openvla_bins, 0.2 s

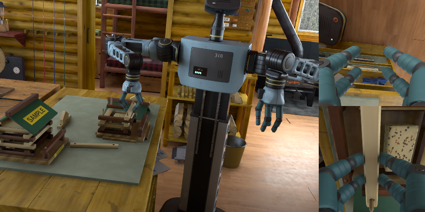R -130 11 1458, -8 94 34, -99 -10 5, 16, tips 18 -17 130, 19 16 130, -19 15 130, -19 -17 130. L 360 63 1080, -8 94 34, 2 34 -94, 32, tips 19 24 131, 19 -24 131, -19 -24 131, -19 24 131. Base. Camera 629, 8 -94 -34

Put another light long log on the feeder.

128 126 128 128 128 128 2 128 122 130 128 136 132 128 136 132 128 119 133 128 128 128 128 128 128 73 128 128 128 128 128 128 128 128 128 128 128 128 128 128 128
